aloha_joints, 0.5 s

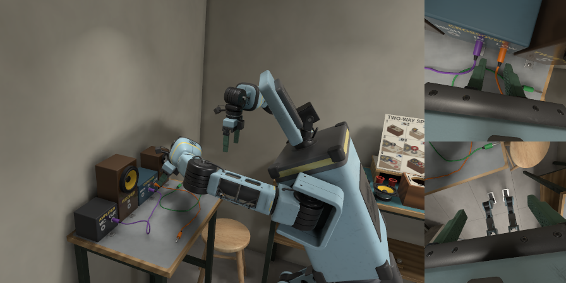R joints 154 20 -89 95 -57 99 -102, 429 -47 271, 0 0 -100, 0 -100 0, 110. L joints 130 14 -101 71 75 -73 69, 693 77 80, 47 5 -88, 13 -99 1, 32. Torso joints 357. Camera 16 1095 742, 38 -86 -36, -90 -42 6
[2.265, 0.244, -1.757, 1.243, 1.311, -1.268, 1.196, 0.29, 2.685, 0.346, -1.552, 1.660, -1.003, 1.725, -1.777, 1.00, 0.357]

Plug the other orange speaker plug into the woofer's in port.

[2.344, 0.331, -1.800, 1.464, 1.305, -1.469, 1.655, 0.29, 2.687, 0.346, -1.551, 1.659, -1.002, 1.727, -1.777, 1.00, 0.356]
